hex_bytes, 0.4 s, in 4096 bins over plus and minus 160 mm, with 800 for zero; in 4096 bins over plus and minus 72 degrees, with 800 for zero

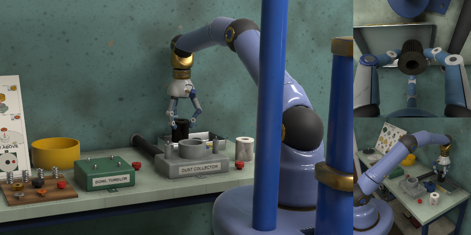R 19 432 1860, -1 100 1, -99 -1 13, 50, tips 0 -32 146, 29 17 146, -29 17 146. Base. Camera 521, 0 22 98, 100 -1 0

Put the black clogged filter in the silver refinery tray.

7F780290D800800800BFE80077D82889985C840758859841800800800
